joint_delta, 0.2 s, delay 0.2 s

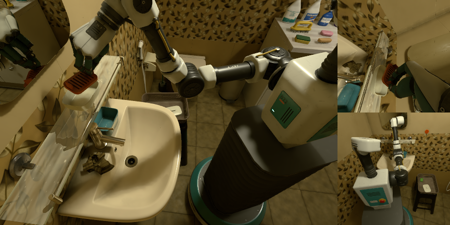R joints 86 1 75 17 -107 -45, 669 -209 1242, 41 -23 -89, 66 74 11, 0, tips 15 38 124, 24 52 125, 6 53 124, -10 43 56, -22 42 51. Torso joints 289. Base. Camera 569 259 1566, -19 -61 -77, -96 26 3

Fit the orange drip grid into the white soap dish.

R500499499499501500501t500509497i499496498m499495497r500500500l501499501 B500501500
